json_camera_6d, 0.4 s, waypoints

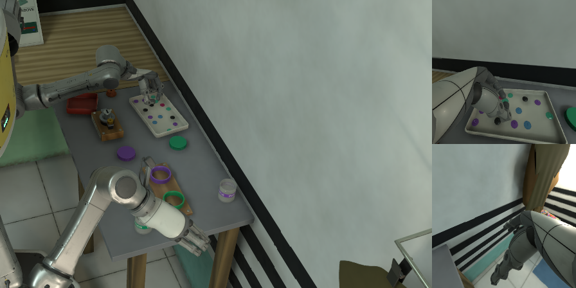R -76 207 1469, 19 39 90, 80 47 -37, 104, tips 9 -10 133, 25 112 135, 7 113 135, -11 113 131. L -205 -147 2073, 31 86 41, -57 51 -65, 1, tips 18 -38 122, 19 -63 124, 7 -47 72, -11 -45 64. Camera 2162, 12 -73 -67
{"right": {"position": [-0.076, 0.207, 1.469], "rotation": [0.571, -0.792, 0.216, 0.798, 0.473, -0.374], "gripper": 0.104, "thumb": [0.009, -0.010, 0.133], "index": [0.025, 0.112, 0.135], "middle": [0.007, 0.113, 0.135], "ring": [-0.011, 0.113, 0.131]}, "left": {"position": [-0.205, -0.147, 2.073], "rotation": [0.765, 0.030, -0.644, -0.565, 0.511, -0.648], "gripper": 0.001, "thumb": [0.018, -0.038, 0.122], "index": [0.019, -0.063, 0.124], "middle": [0.007, -0.047, 0.072], "ring": [-0.011, -0.045, 0.064]}}

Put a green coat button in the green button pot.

{"right": {"position": [-0.076, 0.207, 1.469], "rotation": [0.571, -0.792, 0.216, 0.798, 0.473, -0.375], "gripper": 0.104, "thumb": [0.009, -0.010, 0.133], "index": [0.025, 0.112, 0.135], "middle": [0.007, 0.113, 0.135], "ring": [-0.011, 0.113, 0.131]}, "left": {"position": [-0.205, -0.143, 2.060], "rotation": [0.761, 0.034, -0.648, -0.573, 0.505, -0.645], "gripper": 0.000, "thumb": [0.019, -0.044, 0.120], "index": [0.019, -0.058, 0.122], "middle": [0.007, -0.048, 0.070], "ring": [-0.011, -0.046, 0.062]}}
